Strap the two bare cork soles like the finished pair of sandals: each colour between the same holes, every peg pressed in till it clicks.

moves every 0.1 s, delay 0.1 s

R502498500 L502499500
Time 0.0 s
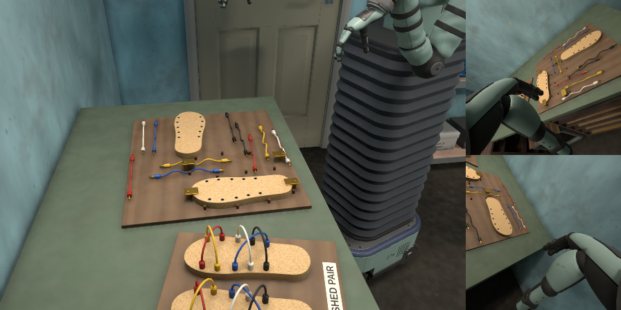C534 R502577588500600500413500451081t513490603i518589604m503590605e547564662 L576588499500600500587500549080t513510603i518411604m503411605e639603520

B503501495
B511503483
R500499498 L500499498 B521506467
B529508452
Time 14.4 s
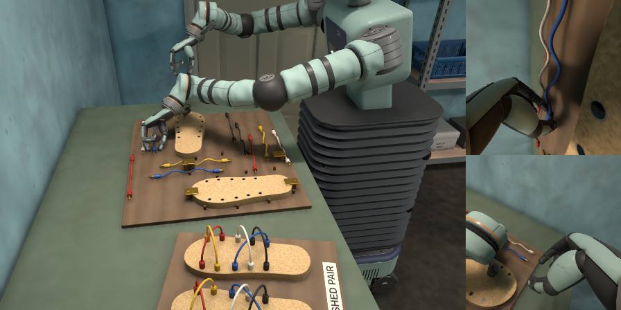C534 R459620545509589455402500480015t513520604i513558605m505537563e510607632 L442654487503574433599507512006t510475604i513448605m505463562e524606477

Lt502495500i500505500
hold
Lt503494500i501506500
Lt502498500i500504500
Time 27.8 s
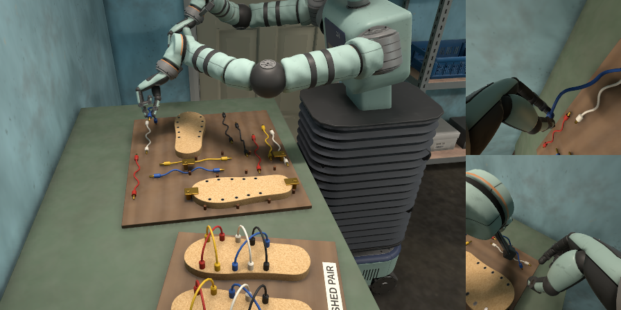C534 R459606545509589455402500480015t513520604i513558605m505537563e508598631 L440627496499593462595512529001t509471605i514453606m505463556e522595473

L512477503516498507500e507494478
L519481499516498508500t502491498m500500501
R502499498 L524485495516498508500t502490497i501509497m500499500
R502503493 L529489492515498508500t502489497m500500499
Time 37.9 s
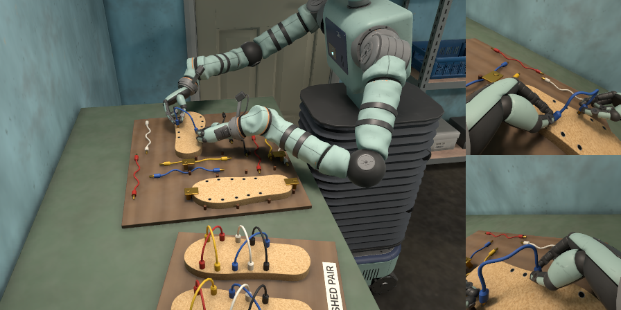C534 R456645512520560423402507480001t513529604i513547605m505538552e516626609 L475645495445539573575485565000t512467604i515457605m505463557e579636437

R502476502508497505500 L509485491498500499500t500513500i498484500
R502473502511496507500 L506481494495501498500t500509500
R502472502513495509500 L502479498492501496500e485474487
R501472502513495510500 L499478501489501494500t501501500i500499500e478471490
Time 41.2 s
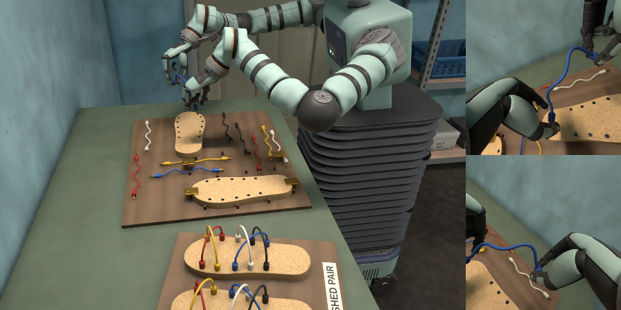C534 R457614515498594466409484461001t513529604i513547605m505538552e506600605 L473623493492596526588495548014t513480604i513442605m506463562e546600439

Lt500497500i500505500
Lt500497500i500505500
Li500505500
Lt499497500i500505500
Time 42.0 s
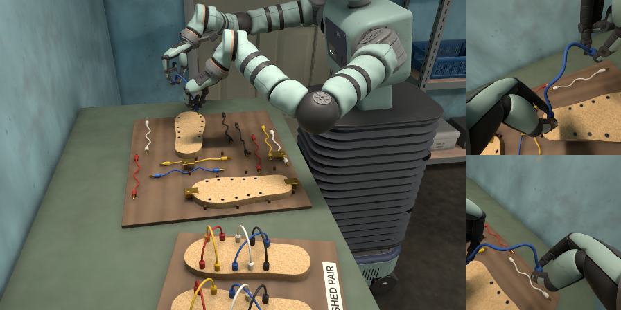C534 R457615515498594465409484461001t512529603i513548605m505538552e506600606 L473624494491596527588495548003t513474604i514452606m506463562e546600439

R500512501492502494500 L502507502507496505500t501493498i501507497m500500498
R500518501489503491500 L503510502510495507500t501489496i501510495m500500497
R500521500487503490500 L503513503511494509500
R500522500486504490500 L503514503512494510500t501489497m500500497
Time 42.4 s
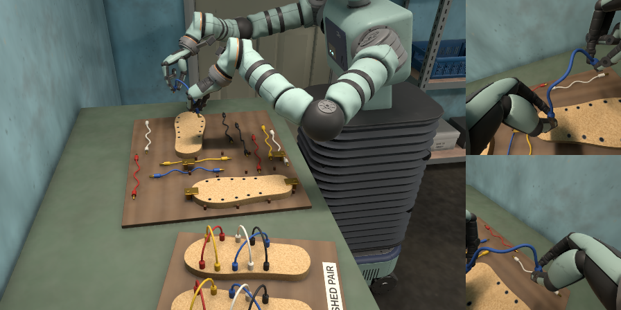C534 R456621514507588453407489466001t512529603i513548605m505538552e508608608 L473628495481591537585496553002t513473604i514454605m506463560e551607436

R500522501486505490500 L504514503512494510500i502510497
R500522500486505490500 L504513503512494510500m500500497
R500523500486505491500 L503514503511494510500
R500523501486505491500 L503514503510494510500
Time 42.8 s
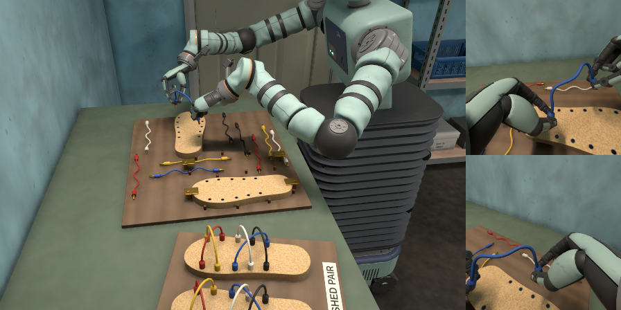C534 R456632513515574435403498475001t512529603i513548605m505538552e512619610 L474634496464578550580498560001t513472604i514454606m506463557e560618435

R501522500487504493500 L503514503509495509500i501511495m500500498
R501519500490503495500 L503513503507497507500
R501514501494502497500 L502511502504498504500
R501508501497501499500 L501508501502499502500m500499498
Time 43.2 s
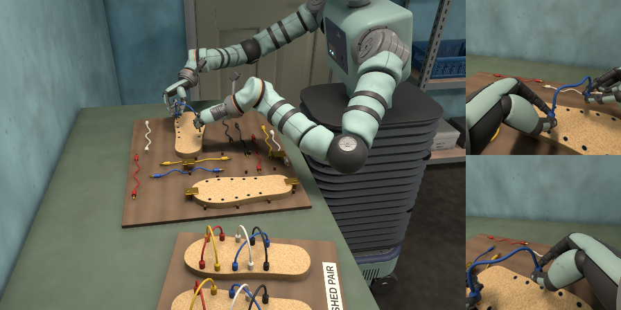C534 R456641512518560422402504480001t512529603i513548605m505538552e516627610 L474641497452567557576500565001t513473604i514454605m506463555e566627437

R501504501 L501503501
hold
hold
hold
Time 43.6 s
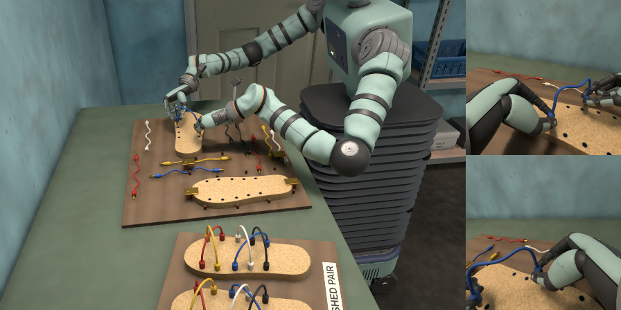C534 R456643512518559421402504480001t512529603i513548605m505538552e517628610 L474642497451566557576500565002t513473604i514454605m506462553e567628437

L501499501501500502500
R501499501499501499500 L501500500503500503500
R501500501497501498500 L501501500506500505500
R502501501497500499500 L502503499508500506500
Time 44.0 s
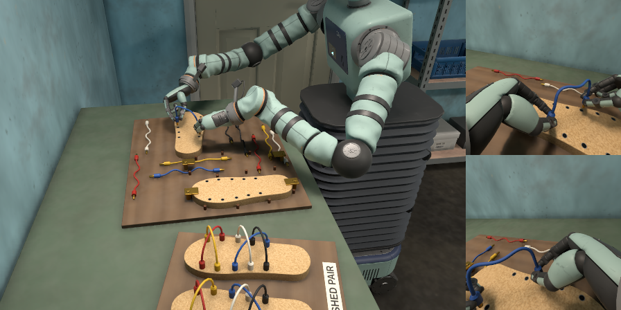C534 R456643512518558420402505481001t512529603i513548605m505538552e517628610 L474643497449562559576500565002t513473604i514454605m506462553e568629437

R502502501497500499500 L501503499508500506500
R501502501497500499500 L501503500506500506500
R501502501498500499500 L501503500504500504500
R502503501 L501503501502500502500
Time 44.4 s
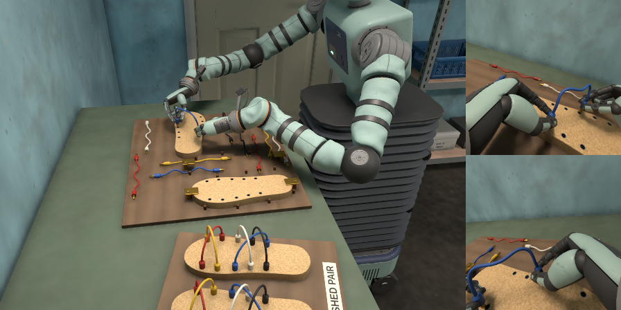C534 R456645512519554418402506481001t512529603i513548605m505538552e518630610 L474645497444550566576500565002t513473604i514454605m506462553e575634438

R501502501t503509497 L501503501
R501501501 L501503501
R501501501
Lt500495499i501504499
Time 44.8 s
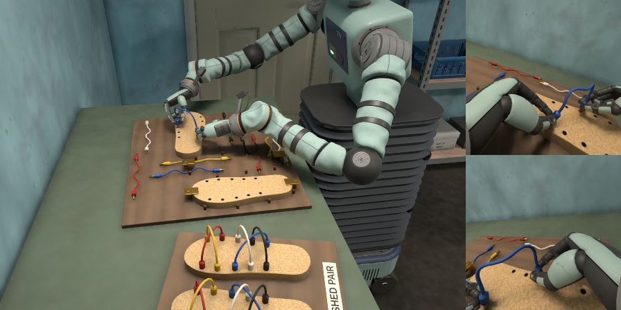C534 R456646512519554418402506481001t514529603i513548605m505538552e518630610 L474646497443549566576500565000t513468603i515459603m506462553e575635439

Lt500497499
Lt499502501i499496502m500501510
Lt499499501i499499501
hold
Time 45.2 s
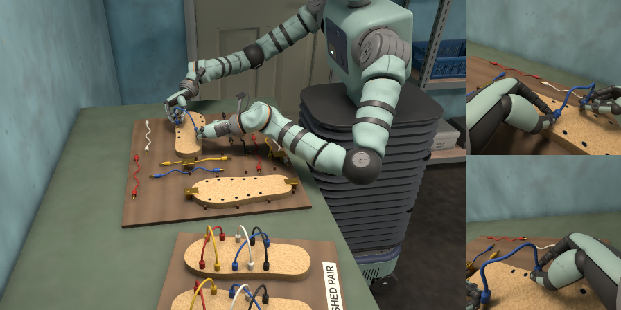C534 R456646512519554418402506481001t514529603i513548605m505538552e518630610 L474646497443549566576500565000t513469604i514457605m506464560e575635439

Lt500496500
Lt500495500i500501500
Rt500509497i501491497
R502498501 L501498501t501496499i501504499m500500499
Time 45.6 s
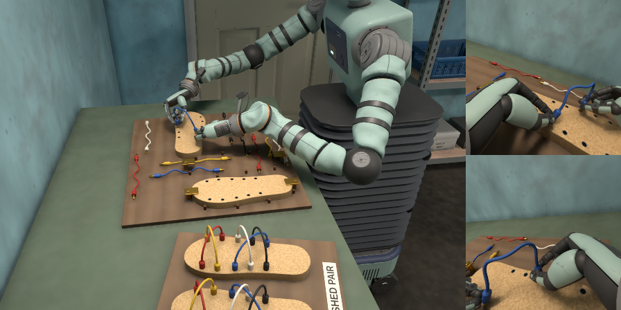C534 R456646512519554418402506481001t514529603i513548605m505538552e518630610 L474646497443549566576500565000t512466605i514456605m506463563e575635439

R502496501 L501496501t501492497i501509497m500500497
R501492501501500501500 L501492500500500501500t501489495i502512495
R501486501503499502500 L501488500501500502500t501489496m500500497e497495497
R502480501506497504500 L501485500502500502500m500500497
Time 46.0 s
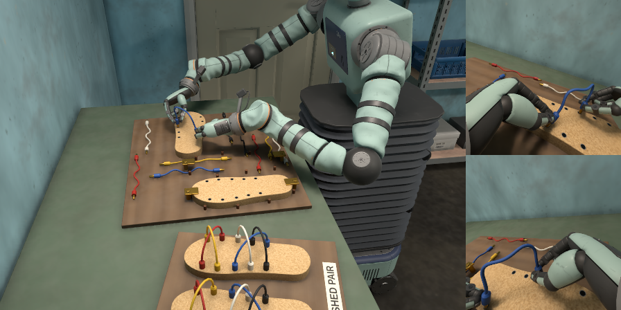C534 R456644513519556419402505480001t513530603i513548605m505538552e517629610 L474644496443548566576500565000t512466604i514458605m506463560e575634438

R502476502509496506500 L502483499502500503500
R502473502511495508500 L502483498502500504500m500500497
R502472501513495509500 L502483498502501505500
R502472502514495509500 L502484498503501505500m500500497
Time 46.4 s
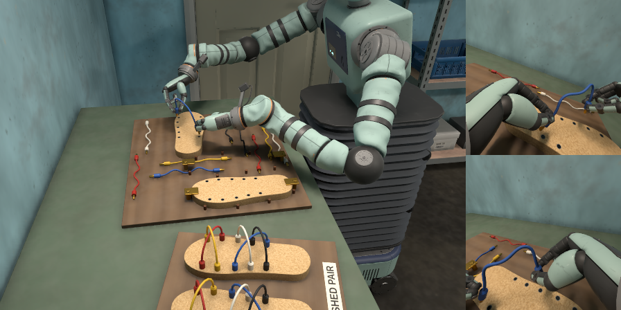C534 R456633513517571431404497474001t513530603i513548605m505538552e512620610 L475637496441543568576502565000t512466604i514458605m506463556e576633436

R502472502514495510500 L501484497503501505500
R502472502513496511500 L501484498503501505500t501492498i501507498m500500498
R502473502513496511500 L502484498503501505500t501497499i501503499m500499499
R503475502513496510500 L502485498503500505500i501503499m500500501e501497498
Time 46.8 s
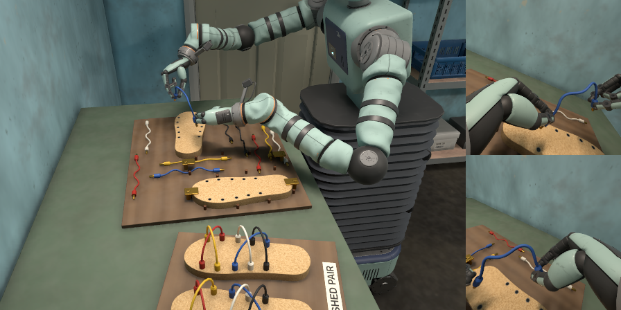C534 R456622514508585449407488466001t513530603i513548605m505538552e508609609 L475630494439535571577505564000t512466605i514457605m506463554e578632435

R503477502511497509500 L502487499502500504500m500500502e500498498
R502482502508498507500e496482497 L501490500501501503500
R501487502505499505500 L501494500m500500502
R501492501 L501496500t501502499i500498500m500500502
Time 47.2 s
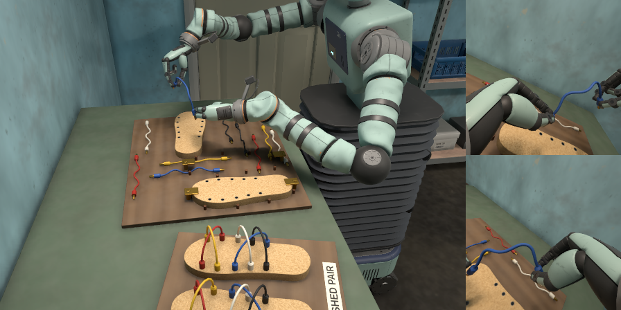C534 R457615515499592460410482461001t513530603i513548605m505538552e506601608 L475626493438531572577507564000t512466604i515457605m506463556e578631434

R502496501501500501500 Lt500511500i498488501m500501504
Lt500516500i498480501m500500505
Lt500514500i499484500m500500505
L502498501i499491499m500500502
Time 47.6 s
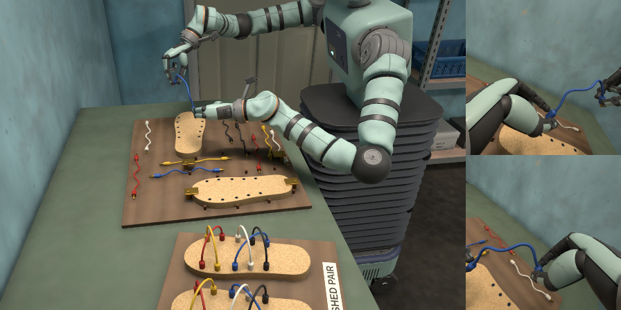C534 R457614515498592461410482461001t513530603i513548605m505538552e506601607 L475626493438531572577507564014t512479604i513441606m506463561e578631434

L503498499m500500501
L505497496
L509496492
L512496489t500499500i500501500
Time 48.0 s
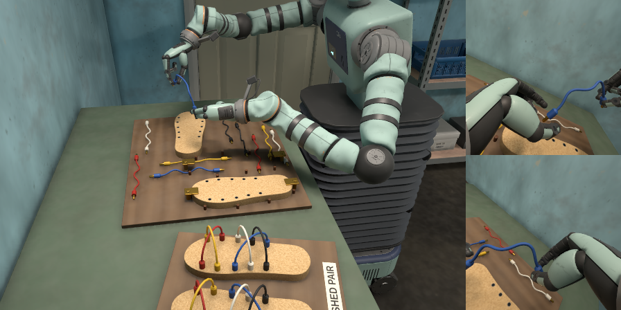C534 R457614515499592461410482461001t513530603i513548605m505538552e506601607 L477625491438531572577507564019t513483604i512438605m506463562e581630432

L513496488
L511496489
L509496491
L506497495
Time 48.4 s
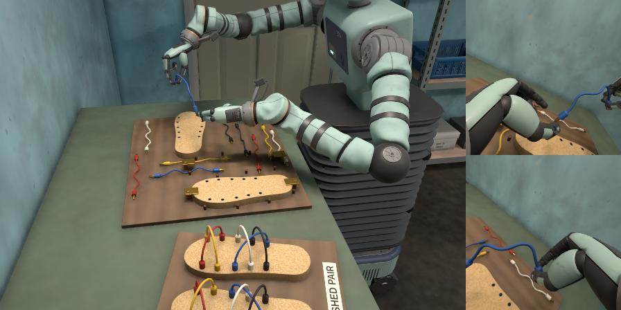C534 R457614515499592461410482461001t513530603i513548605m505538552e506601607 L482624486438531572577507564018t513482604i513439605m506463562e588626429

L503498498
hold
hold
hold
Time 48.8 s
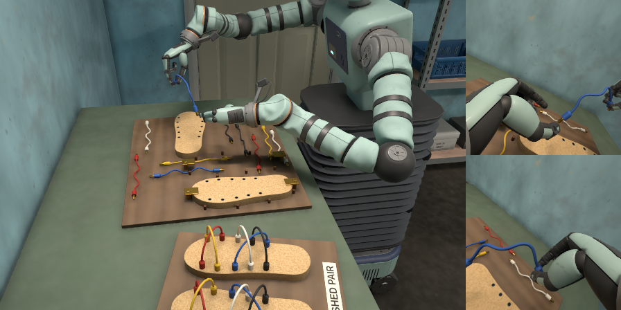C534 R457614515499592461410482461001t513530603i513548605m505538552e506601607 L482624485438531572577507564017t513482604i513439605m506463562e589626429

hold
Rt502508498i502490497
hold
hold
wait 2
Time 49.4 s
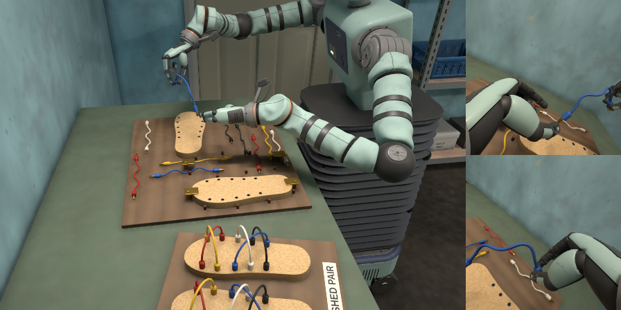C534 R457614515499592461410482461001t513529604i514547605m505538552e506601607 L482624485438531572577507564017t513482604i513439605m506463562e589626429

L500497502499500499500
L499496503496500496500
L498494504492500493500
L496493506489500491500
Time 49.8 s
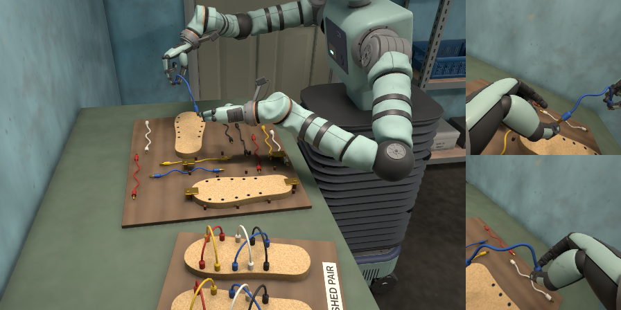C534 R457614515499592461410482461001t513529604i514547605m505538552e506601607 L482624485439536570577506563017t513482604i513439605m506463562e585621427

L496492506487500489500
L496492506485500488500
L495492506485500488500
L495492507486500489500
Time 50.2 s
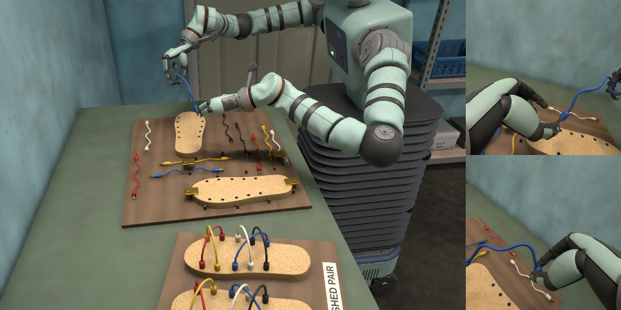C534 R457614515499592461410482461001t513529604i514547605m505538552e506601607 L479622487447559560578506562017t513482604i513439605m506463562e573609425

L495491507486500489500
L495492507486500488500
L495492507485500488500
L495492508485500489500
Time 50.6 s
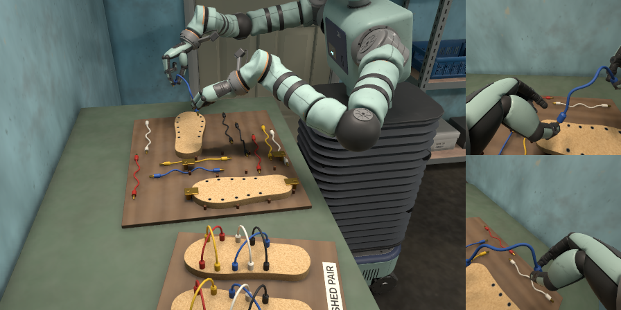C534 R457614515499592461410482461001t513529604i514547605m505538552e506601607 L477620489459579545579506561017t513482604i513439605m506463562e560601429

L495493507486500489500
L495495507487500489500
L495499507489500491500
L495504507491500494500t500499500i500503500
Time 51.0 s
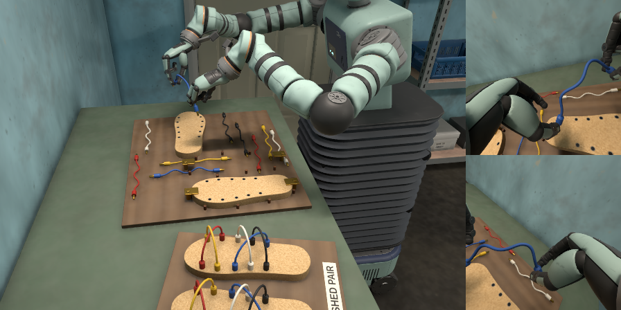C534 R457614515499592461410482461001t513529604i514547605m505538552e506601607 L475619492474593527580505560017t513482604i513439605m506463562e548596436

L496509506495500497500t500496500i500505500
L498511505i500505500
L499508503i500505500
L500504502t500497501i500505500
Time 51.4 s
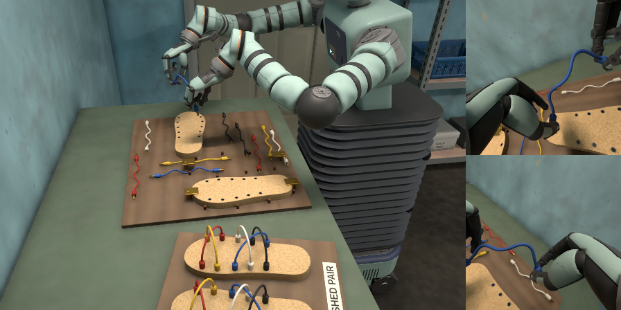C534 R457614515499592461410482461001t513529604i514547605m505538552e506601607 L473623493478595521580505560012t513478604i513444605m506463562e545598439

Li500505500
Lt500496500i501505500
Lt500495500i501505500
Lt500494500i501505500
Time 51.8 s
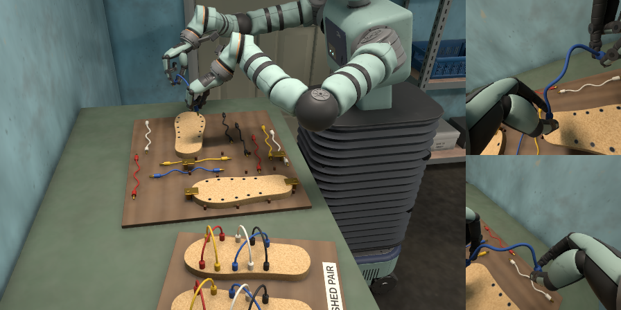C534 R457614515499592461410482461001t513529604i514547605m505538552e506601607 L473624494478595522580505560006t513475605i513450606m506463562e545598439

Lt500495500i501505500
R501499501 Lt500498499i500502499
R501502501498499498500 L501500501501500501500t500495498i500506497m500500499
R501506501495499496500 L502503502504500502500t501490497i501510496m500500497
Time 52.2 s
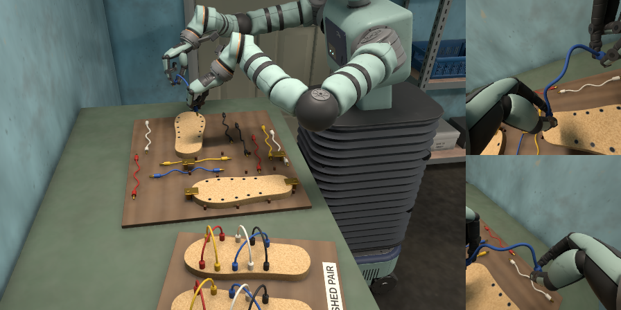C534 R457615515499592461410482461001t513529604i514547605m505538552e506602608 L473624494478595522580505560002t513473605i514452606m506463562e545599439

R500512501492499494500 L503507502507499504500t501489496i502511496
R499517500488499491500 L503510502510499506500m500500497
R499520500486499490500 L503511503511499508500m500500497
R499522500486499489500 L503512503512498508500
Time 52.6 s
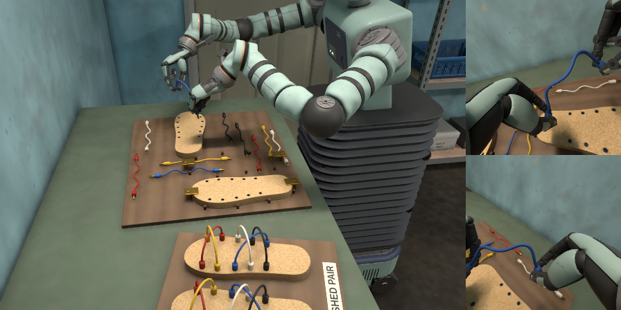C534 R457621514510585448409487461001t513529604i514547605m505538552e508610610 L473629495471590533579503561001t513471604i514453605m506463559e551605436

R500523500486499489500 L503512503512498508500t501490497m500500497
R500523500486500489500 L503513503512499508500e516517495
R500523500486501489500 L503513503512498509500e516517496
R500522500486501490500 L503513503511498508500m500500498e516520498
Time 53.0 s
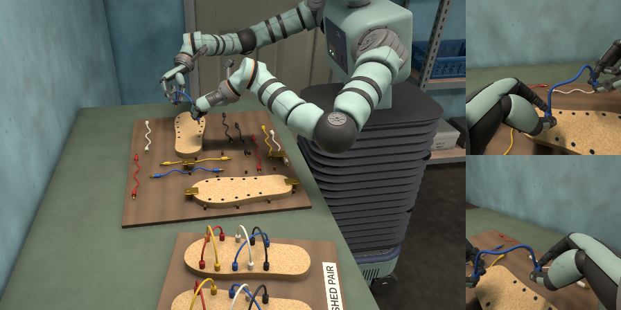C534 R456632513524569432407495462001t513529604i514547605m505538552e512620610 L474634496459578548577502563001t513471604i514453605m506463556e558612433

R500521500487500491500 L503513503510499507500e514520500
R500519500490500493500 L503513502508499506500
R501515500494501496500 L502511502505499504500m500499498
R501509501497501498500 L501507502
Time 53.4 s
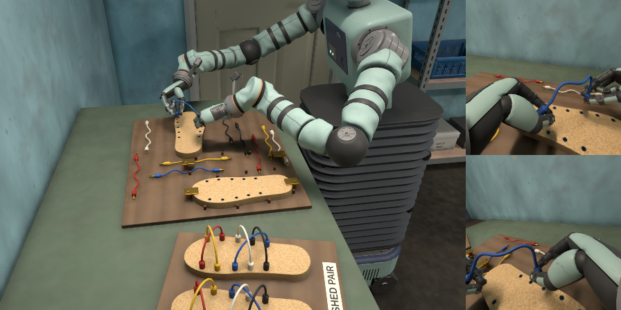C534 R456641512531553421407501463001t513529604i514547605m505538552e516627608 L474641497451566557576500565000t513467603i515458603m506463554e564620433

R502504501 L501504501t499500502i499499502m499501509
Lt500500502
R501499501 Lt500499501i500501501
Lt500498500i500501500
